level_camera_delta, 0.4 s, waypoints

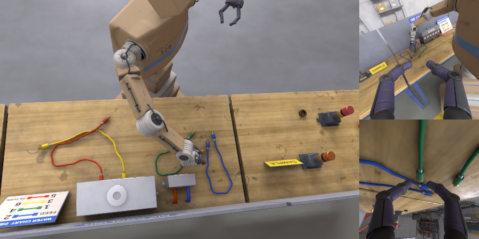R 309 1375 262, 42 86 28, -55 0 83, 32, tips 0 -24 146, 0 24 147. L 400 1069 894, -33 25 -91, -89 24 39, 30, tips 0 24 146, 0 -23 147. Base. Camera 1426, 14 94 31, 99 -14 0

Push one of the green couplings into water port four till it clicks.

R505526506500497500499t500501499i500499500 L500500500500500500501t500500500i500500500 B500500500
